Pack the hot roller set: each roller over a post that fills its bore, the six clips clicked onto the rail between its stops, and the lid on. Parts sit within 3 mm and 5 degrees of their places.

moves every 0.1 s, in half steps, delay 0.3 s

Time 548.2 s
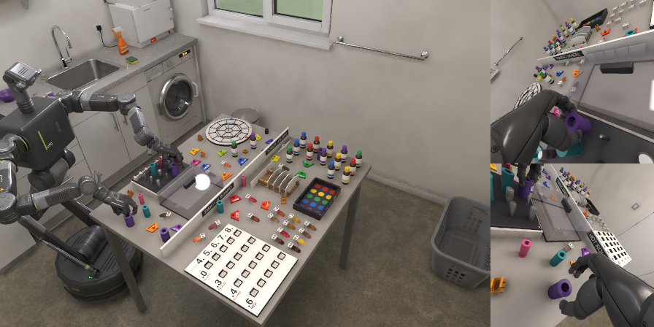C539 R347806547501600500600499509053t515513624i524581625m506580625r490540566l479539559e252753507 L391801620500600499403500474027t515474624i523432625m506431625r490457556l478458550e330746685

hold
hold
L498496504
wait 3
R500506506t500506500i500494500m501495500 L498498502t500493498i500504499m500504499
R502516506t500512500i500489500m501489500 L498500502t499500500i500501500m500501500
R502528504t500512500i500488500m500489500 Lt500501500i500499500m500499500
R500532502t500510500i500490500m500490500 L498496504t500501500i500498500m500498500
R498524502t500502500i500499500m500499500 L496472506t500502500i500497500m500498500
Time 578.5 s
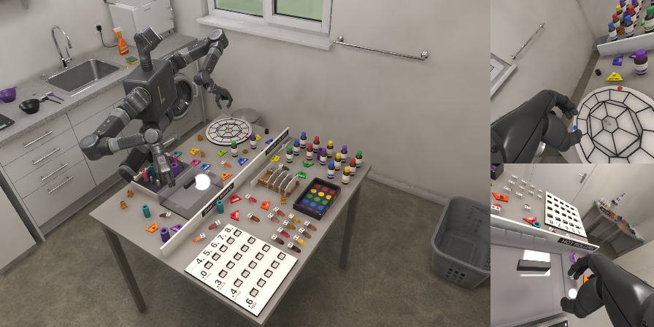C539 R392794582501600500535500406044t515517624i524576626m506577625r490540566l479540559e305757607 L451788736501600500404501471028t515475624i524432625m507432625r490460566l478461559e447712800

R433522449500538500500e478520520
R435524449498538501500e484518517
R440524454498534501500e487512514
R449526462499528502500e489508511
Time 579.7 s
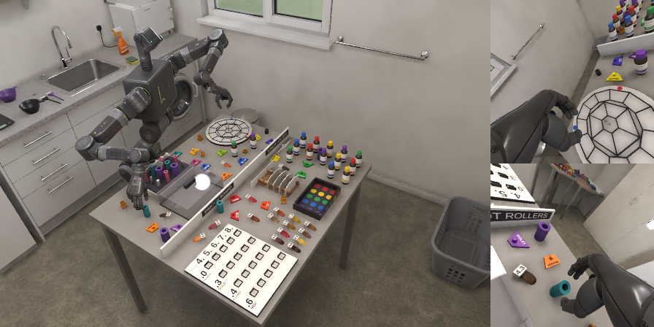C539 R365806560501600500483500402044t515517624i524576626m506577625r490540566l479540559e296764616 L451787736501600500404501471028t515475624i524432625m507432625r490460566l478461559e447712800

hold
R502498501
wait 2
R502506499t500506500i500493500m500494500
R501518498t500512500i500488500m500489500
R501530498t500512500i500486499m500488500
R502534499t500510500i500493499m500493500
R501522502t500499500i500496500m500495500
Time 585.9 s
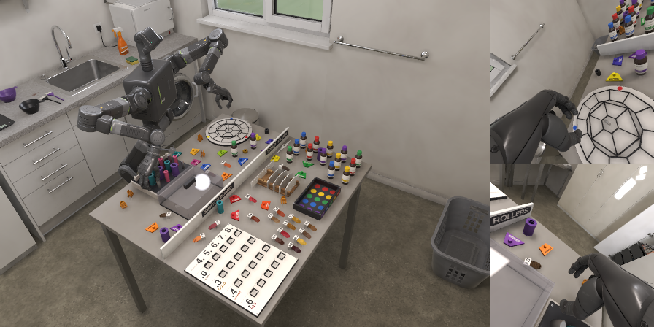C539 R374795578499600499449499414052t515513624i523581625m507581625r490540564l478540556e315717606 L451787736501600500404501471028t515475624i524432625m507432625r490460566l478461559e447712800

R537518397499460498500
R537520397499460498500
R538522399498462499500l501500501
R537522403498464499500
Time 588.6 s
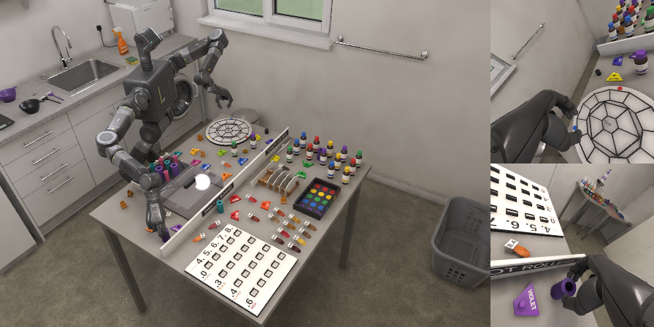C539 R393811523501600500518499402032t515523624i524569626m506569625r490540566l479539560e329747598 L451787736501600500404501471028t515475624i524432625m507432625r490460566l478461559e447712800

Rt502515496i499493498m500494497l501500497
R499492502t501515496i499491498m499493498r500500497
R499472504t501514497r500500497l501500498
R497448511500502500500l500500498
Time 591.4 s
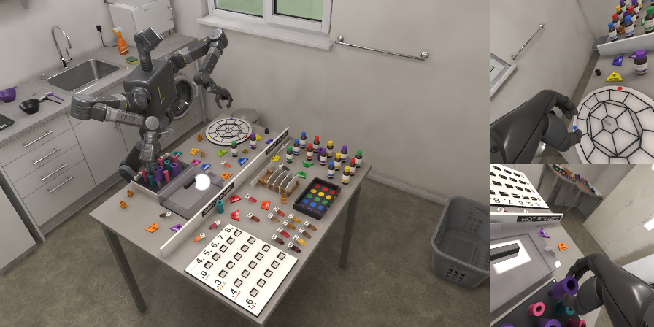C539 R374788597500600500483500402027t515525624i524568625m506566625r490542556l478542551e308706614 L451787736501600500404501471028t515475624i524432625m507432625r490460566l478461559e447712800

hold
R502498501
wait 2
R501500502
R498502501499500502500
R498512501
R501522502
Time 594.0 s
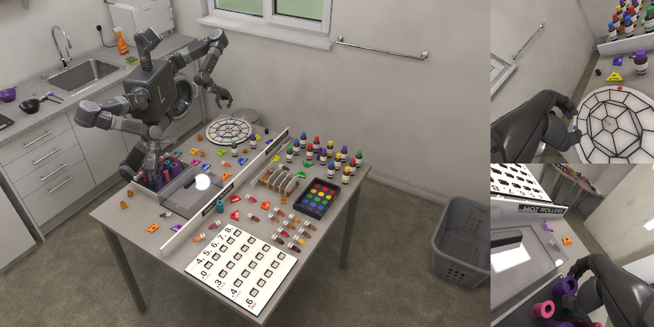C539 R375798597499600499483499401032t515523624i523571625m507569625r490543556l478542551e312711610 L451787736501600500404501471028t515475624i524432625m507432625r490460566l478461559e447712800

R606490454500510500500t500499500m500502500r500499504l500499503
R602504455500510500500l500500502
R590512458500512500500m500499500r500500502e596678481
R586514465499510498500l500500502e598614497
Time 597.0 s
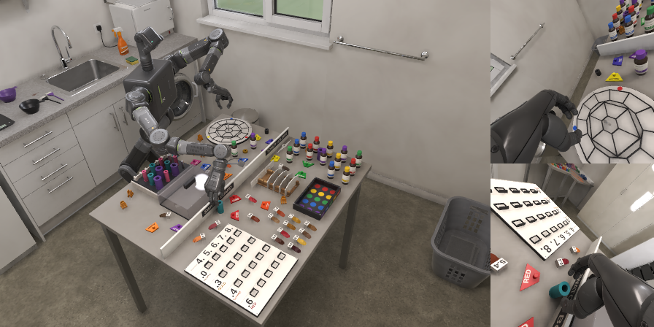C539 R451806562500600500458500409045t515517624i523576625m507577625r490541566l479539560e386756610 L451788736500600500404500471028t515475624i524432625m507432625r490460566l478461559e447712800

R499534504t500511500i500495500m500495500
R499528502t500504500i500495500m500495500
Rt501503499i500497499m500498499
Rt502507497i499494498m499495498r500500497l500501498
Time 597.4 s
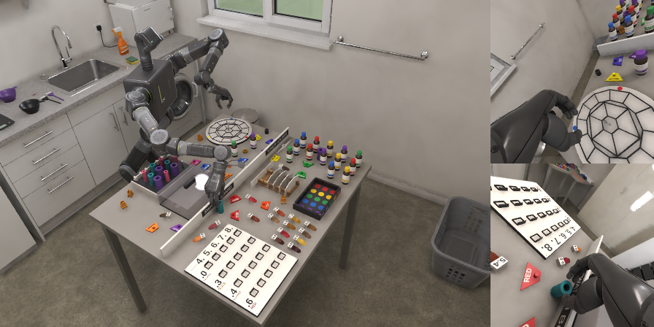C539 R451810563500600500458500409023t515527625i524565626m507565625r490541566l479539560e386758611 L451788736500600500404500471028t515475624i524432625m507432625r490460566l478461559e447712800

Rt503514495i499493497m499495497l500500497
Rt502514496i499493498m500496498l501500497
Ri499492498m500496499r500500497l501500497
R499476502t501510498m500497500
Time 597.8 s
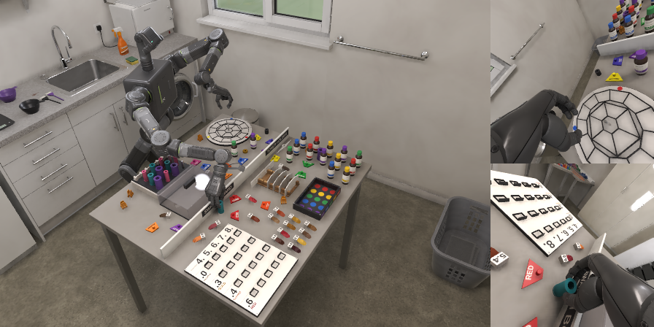C539 R451812562500600500458500409021t514528624i524564625m506563625r490541566l479539559e386759611 L451788736500600500404500471028t515475624i524432625m507432625r490460566l478461559e447712800

R499448502i499492498m500497499r499500497l500500498
R497418505500498500500r499500497l500500498
R496398509500496500500i499493498l500500498
R487400530500488500500r500501497l500501498e469456475
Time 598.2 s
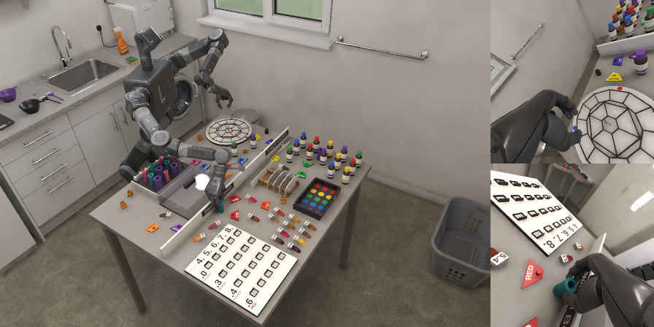C539 R451811562500600500458500409019t515529624i524564625m506562625r491541562l479539555e386758611 L451788736500600500404500471028t515475624i524432625m507432625r490460566l478461559e447712800

R475416556500474500500
R466440575500464500500r500501498l500501498
R464462582500462500500t502513497i498492498m500496499r500501498
R465478586501460502500t502515496i498491498m500495499l500501499
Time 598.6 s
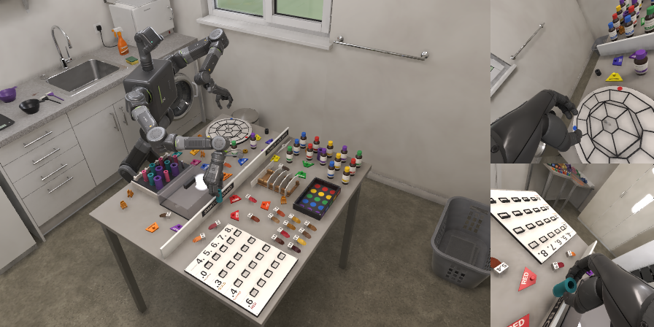C539 R451793565500600500461500408019t515529624i524564625m506562625r490540559l479540553e383750608 L451788736500600500404500471028t515475624i524432625m507432625r490460566l478461559e447712800

R467484585502460501500t502516495i498490497m500495498r500501499
R465486588502460501500m500494498r500502499
R465486586502460499500l500501500
R471480572500466500500t502515496
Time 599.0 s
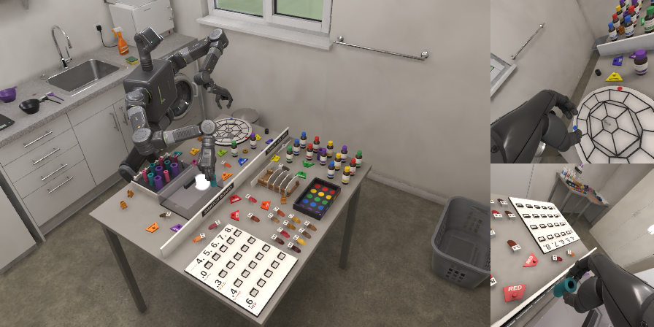C539 R444784580500600499487499401019t515529624i524564626m506562625r490542556l478541551e369748601 L451787736501600500404501471028t515475624i524432625m507432625r490460566l478461559e447712800

R477474556500474500500
R488478534502484501500t502514496m499495498
R493488514t502510498i499493498m499497499
hold
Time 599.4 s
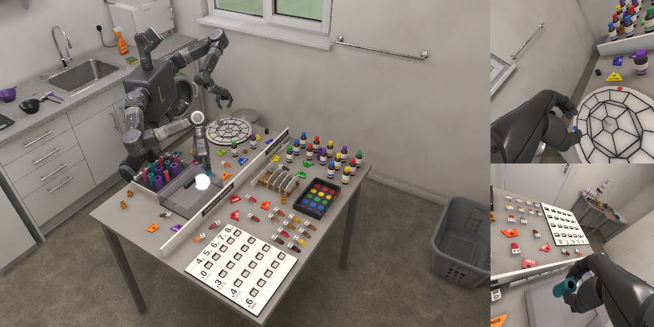C539 R437781597501600499514499401018t515529624i524564625m507562625r490543556l478542551e359747598 L451788736500600500404500471028t515475624i524432625m507432625r490460566l478461559e447712800

R501498502
Rt501511497
B500501499
L499498502 B498507496
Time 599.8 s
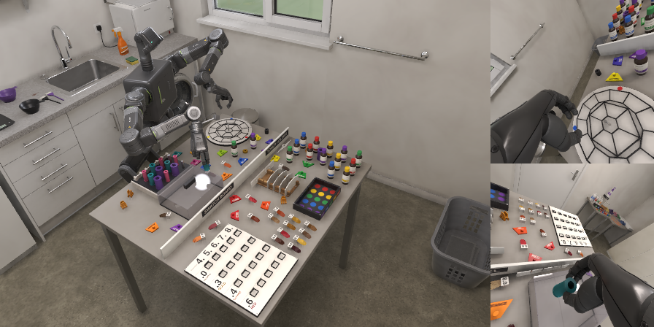C539 R435779601500600500521500402019t515529624i524564625m506562625r490544556l478542551e358746598 L451788736500600500404500471028t515475624i524432625m507432625r490460566l478461559e447712800

B495517491
B491529485
B488539480
B486547476
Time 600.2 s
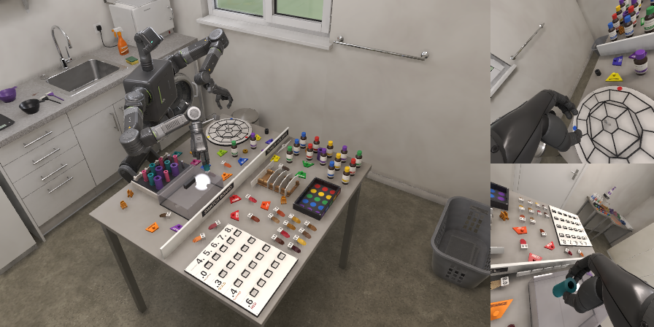C539 R435779601500600501520501402019t514529624i524564625m506562625r490544556l478542551e356746601 L451788736500600500404501472028t515475624i524432625m507432625r490460566l478461559e447712802

B485554472
B483560468
B482563467
B482564467
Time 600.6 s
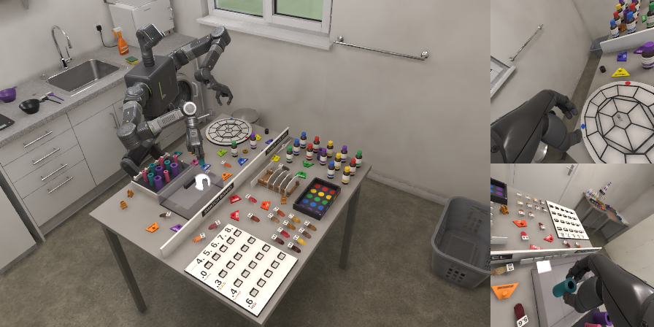C539 R426778616500600500514500401019t514529624i524564625m506562625r490544556l478542551e347746622 L451787750501600500403501478028t515475624i524432625m507432625r490460566l478461559e452712816

B482564467
B483561468
B484557470
B486550473
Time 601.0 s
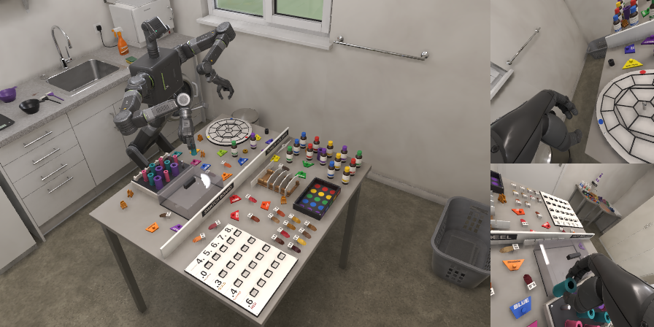C539 R415779634500600500505500400019t514529624i524564625m506562625r490544556l478542551e338746644 L452787765501600500401501486028t515475624i524432625m507432625r490460566l478461559e457712829

B488542478
B490533483
R498500497500500500500 B493522488
B496511493
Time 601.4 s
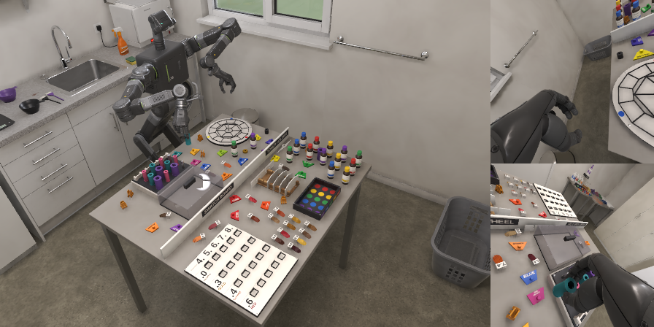C539 R405778657500600500495500400019t514529624i524564625m506562625r490544556l478542551e329746676 L455787784500600500400500496028t515475624i524432625m507432625r490460566l478461559e467712847

B501505499
B506510502
B512520503
B517532504
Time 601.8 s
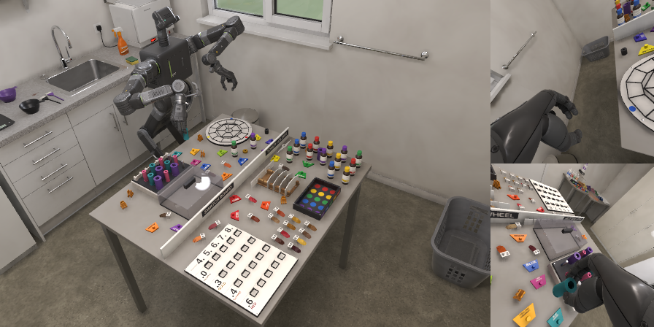C539 R402778665500600500492500400019t514529624i524564625m506562625r490544556l478542551e327746683 L456787790500600499400500499028t515475624i524432625m507432625r490460566l478461559e470712851

B521541505
B525548506
B528553506
B530557506
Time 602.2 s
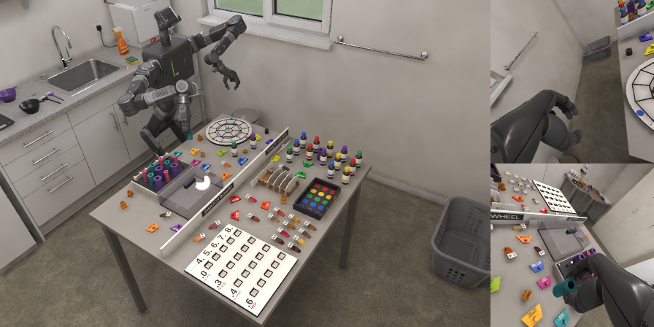C539 R413779669500600501493501400019t514529624i524564625m506562625r490544556l478542551e342746690 L465787795501600500400501498028t515475624i524432625m507432625r490460566l478461559e482712861

B531557506
B531557507
B529554507
Ri499492497m501498499 B526549506
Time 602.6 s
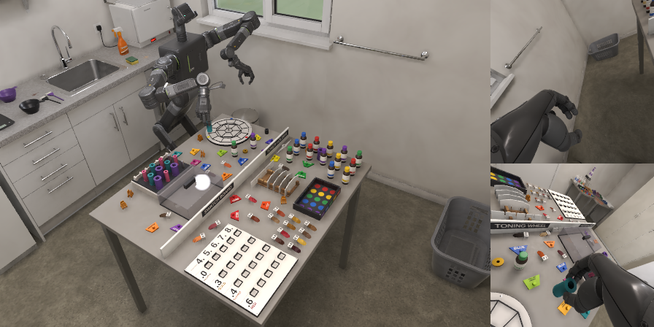C539 R439779685500600500495500400019t514529624i524564625m506562625r490544556l478542551e367746704 L489788811500600500400500496028t515475624i524432625m507432625r490460566l478461559e504712876

B523544505
R496498500 B519536504
B515527503
B509515502
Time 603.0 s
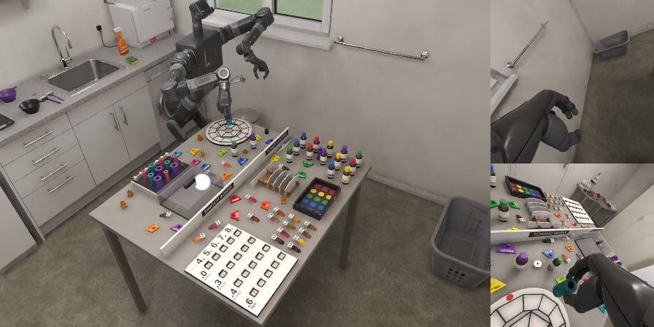C539 R464779700500600500497500400019t514529624i524564625m506562625r490544556l478542551e390746717 L512788827500600500400500494028t515475624i524432625m507432625r490460566l478461559e524712891

B504506501
B503502498
B508503495
B515505492
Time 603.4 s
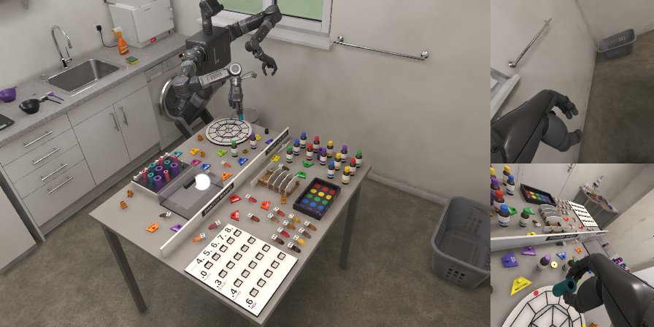C539 R476778707500600500498500400019t514529624i524564625m507562625r490544556l478542551e398746721 L522788835500600500400500493028t515475624i524432625m507432625r490460566l478461559e531712897

B522508489
B528510486
B534512483
B539514480
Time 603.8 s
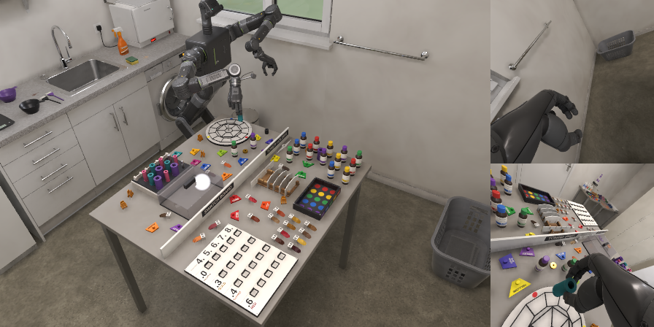C539 R474779704501600500497500400019t514529624i524564625m507562625r490544556l478542551e400746721 L523787832501600500400501495028t515475624i524432625m507432625r490460566l478461559e535712895

B544515477
B549516474
B552517473
B555519471
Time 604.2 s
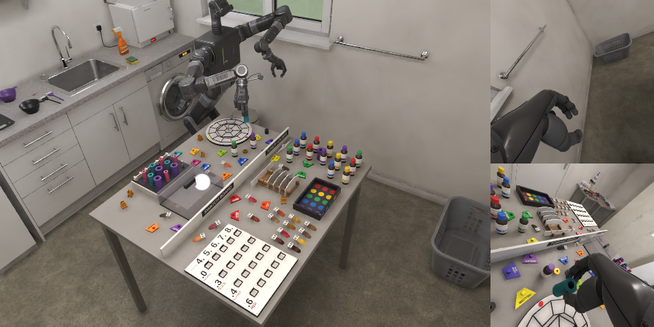C539 R484779699500600500491500400019t514529624i524564625m507562625r490544556l478542551e411746720 L540787824501600500400501501028t515475624i524432625m507432625r490460566l478461559e558712884

B558520470
B562521468
B565521466
B565521466
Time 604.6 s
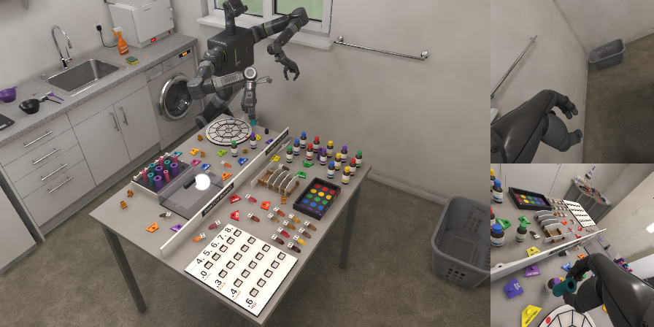C539 R495779690500600500482500402019t514529624i524564625m507562625r490544556l478542551e424746717 L561787810501600500400501509028t515475624i524432625m507432625r490460566l478461559e584712868

Rt503510497i498492498 B566521466
B567522466
B566522466
B565522466
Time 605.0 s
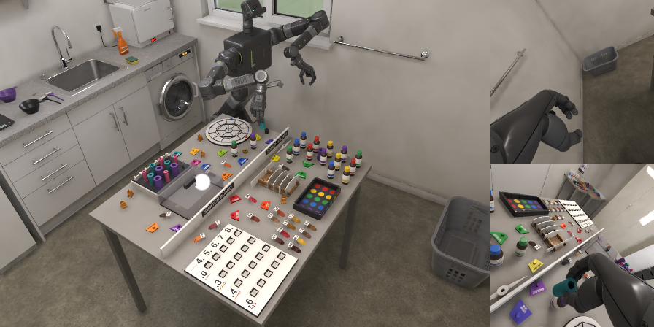C539 R506779680500600500474500403019t514529624i524564625m507562625r490544556l478542551e435746714 L582788793500600500402500518028t515475624i524432625m507432625r490460566l478461559e607712852

B563521467
B561520468
B559519469
B556519471
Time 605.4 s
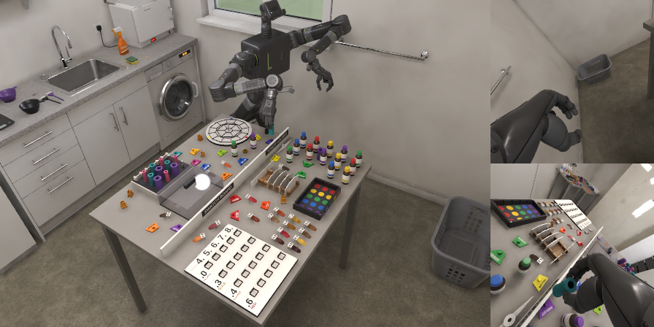C539 R519779665500600500463500407019t516529624i523564625m507562625r490544556l478542551e454746706 L607788769500600500404500529028t515475624i524432625m507432625r490460566l478461559e642712821

B553518473
B548516475
B543515477
B538513480
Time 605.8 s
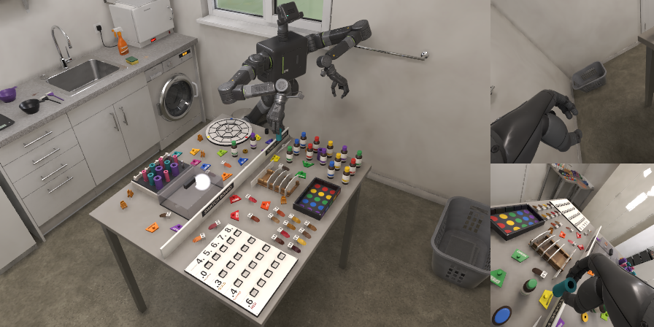C539 R527779653500600500454500411019t516529624i523564625m507562625r490544556l478542551e466746699 L624788747500600500407500538028t515475624i524432625m507432625r490460566l478461559e663712797

Rt500510497 B533511483
B527509486
B521508489
B516506492
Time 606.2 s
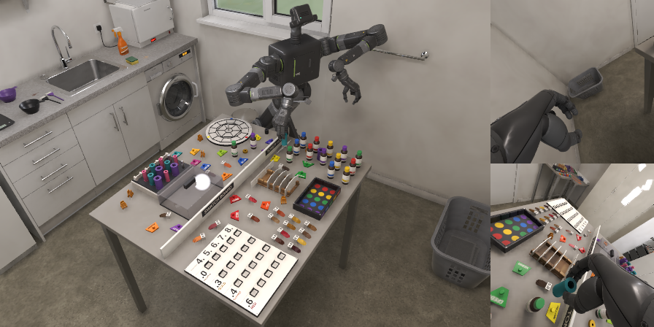C539 R532779644500600500449500414019t516529624i523564625m507562625r490544556l478542551e472746695 L635788733500600500410500543028t515475624i524432625m507432625r490460566l478461559e674712783

B509504495
B504500496
B499493489
B497481475
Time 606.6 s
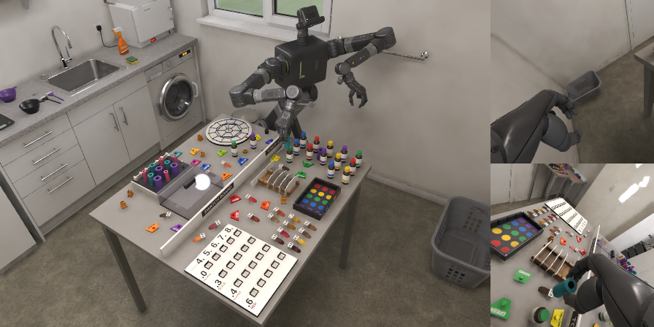C539 R535779638500600500446500416019t514529624i523564625m507562625r490544556l478542551e477746692 L641788723500600500411500546028t515475624i524432625m507432625r490460566l478461559e683712772

B495470458
B494461445
B492455436
B492451432
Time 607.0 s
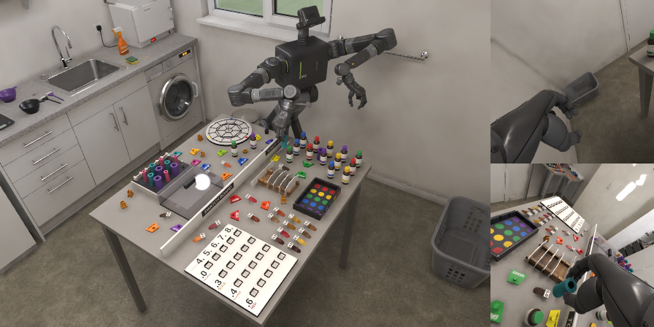C539 R524778639499600500442499419019t514529624i523564625m507562625r490544556l478542551e464746696 L634788719500600499414500551028t515475624i524432625m507432625r490460566l478461559e674712761

B492453434
B493458441
B494466451
B496476466
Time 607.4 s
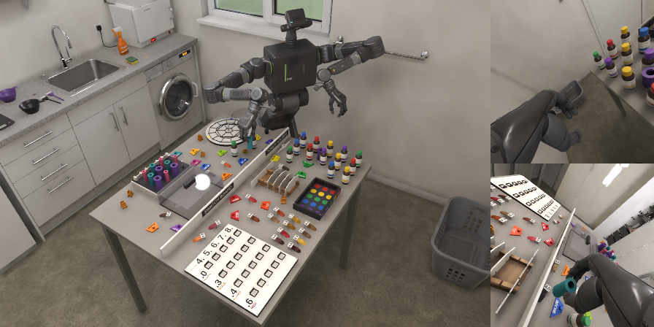C539 R481779642500600500429500430019t514529624i523564625m507562625r490544556l478542551e437746707 L603788702500600500424500565028t515475624i524432625m507432625r490460566l478461559e655712741

B498488483
Rt502510498
hold
hold
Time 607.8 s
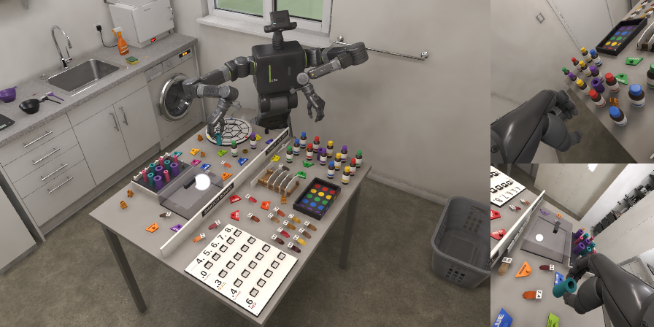C539 R444779653501600500419501441019t514529624i523564625m507562625r490544556l478542551e411746723 L574787693501600500435501576028t515475624i524432625m507432625r490460566l478461559e631712723

hold
hold
hold
hold
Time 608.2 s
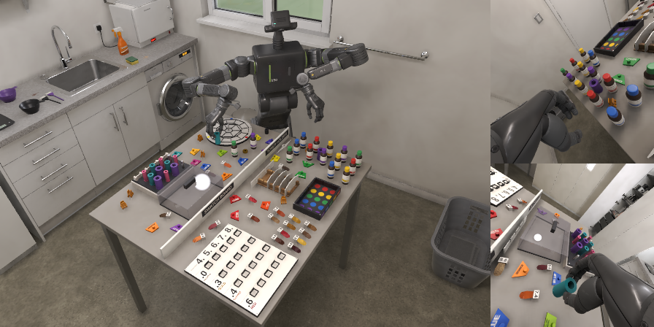C539 R446778653500600500419500441019t515528624i523564625m507562625r490544556l478542551e411746723 L576788693500600500435500576028t515475624i524432625m507432625r490460566l478461559e632712724

hold
hold
hold
Li499499500
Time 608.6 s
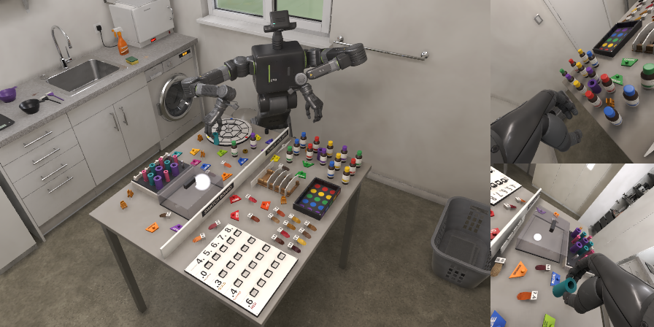C539 R444779653500600500419500442019t515529624i523564625m507562625r490544556l478542551e411746723 L574787693500600500435501576028t515475624i524432625m507432625r490460566l478461559e631712723

Lt500506502i499492502m499506497
Lt500518502i497479502m498517483
Lt500530501i496469500m499522466
Lt501531498i495471497m501518460
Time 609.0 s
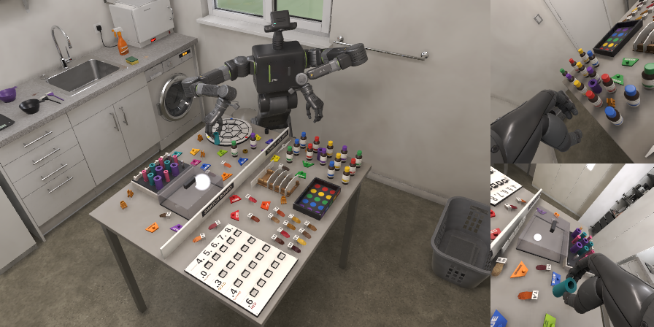C539 R444779653500600500419500441019t515529624i523564625m507562625r490544556l478542551e411746723 L574788693500600500435500576028t515475624i524432625m507432625r490460566l478461559e631712723

Li494483496m501508468
Lm501502486
Lm500501494
Lm500499497
